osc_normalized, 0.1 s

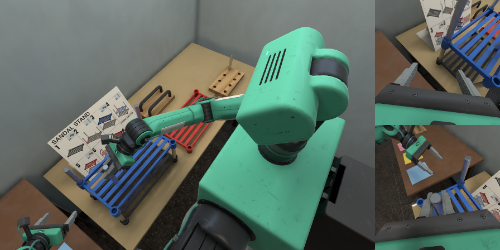R 507 206 334, 27 75 -61, 95 -33 1, 19. L 573 406 232, 46 -60 -65, -78 -62 1, 90. Base. Camera 83 291 1074, 33 -47 -82, -82 -57 0

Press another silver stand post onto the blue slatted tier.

[-0.076, 0.097, -0.005, 0.000, 0.000, 0.000, 0.97, 0.000, 0.000, 0.000, 0.000, 0.000, 0.000, -0.63, 0.000, 0.000, 0.000]
